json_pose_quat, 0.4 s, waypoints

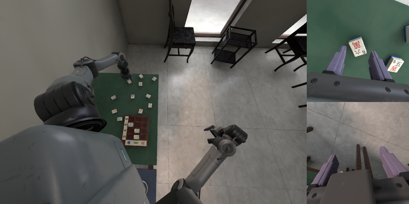R 536 -119 218, 0 0 -100, 0 -100 0, 94. L 271 671 55, 0 -1 -100, 89 -45 0, 51. Base. Head 59 69. Camera 189 48 928, 19 31 -93, 86 -51 0
{"right": {"position": [0.536, -0.119, 0.218], "rotation": [0.000, 1.000, 0.000, 0.000], "gripper": 0.094}, "left": {"position": [0.271, 0.671, 0.055], "rotation": [0.002, 0.850, 0.526, -0.001], "gripper": 0.051}, "base": [0.000, 0.000, 0.000], "head": [1.035, 1.200]}

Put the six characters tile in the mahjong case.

{"left": {"position": [0.271, 0.674, 0.055], "rotation": [0.001, 0.684, 0.729, 0.002]}}
